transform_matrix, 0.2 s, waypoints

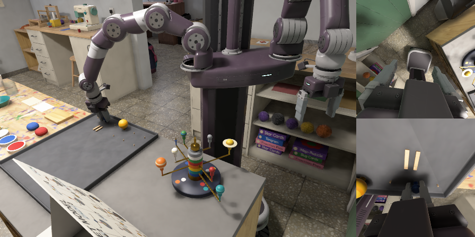R -79 -627 29, -23 11 -97, -42 -91 0, 22. L 395 119 218, 0 0 -100, 0 -100 0, 94. Base. Camera 990 -377 621, -85 9 -51, 14 99 -6
right matrix: 0.877 -0.422 -0.230 -0.079 -0.407 -0.907 0.110 -0.627 -0.255 -0.003 -0.967 0.029; gripper: 0.022
left matrix: 1.000 0.000 -0.001 0.395 0.000 -1.000 0.001 0.119 -0.001 -0.001 -1.000 0.218; gripper: 0.094
base: 0.000 0.000 0.000

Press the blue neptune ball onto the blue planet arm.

right matrix: 0.877 -0.422 -0.230 -0.079 -0.408 -0.907 0.110 -0.627 -0.255 -0.002 -0.967 0.029; gripper: 0.000
left matrix: 1.000 0.000 -0.001 0.395 0.000 -1.000 0.000 0.118 -0.001 0.000 -1.000 0.218
